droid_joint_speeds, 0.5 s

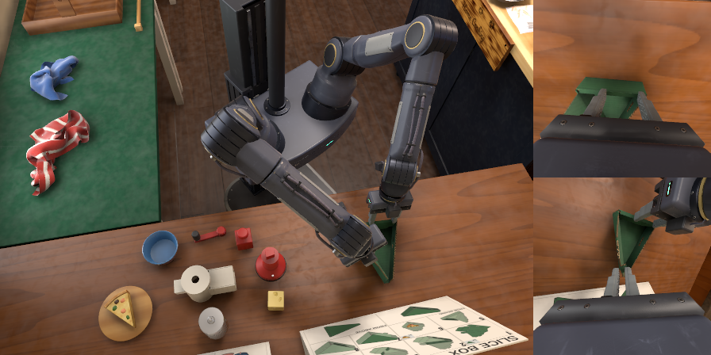R joints 11 36 17 87 -9 53 19, 538 -150 160, 8 39 -92, 19 90 39, 10. L joints -21 51 6 96 -36 40 23, 480 -7 62, 13 -8 -99, 51 86 0, 56. Torso joints 530. Base. Camera 669 -533 1116, -42 28 -86, 60 80 -3

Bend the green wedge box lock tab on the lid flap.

[-0.01, 0.03, -0.01, 0.02, -0.01, -0.04, 0.01, 1.00, 0.07, -0.15, 0.04, 0.06, 0.03, 0.07, -0.11, 0.49, 0.001, 0.000, 0.000, 0.000]
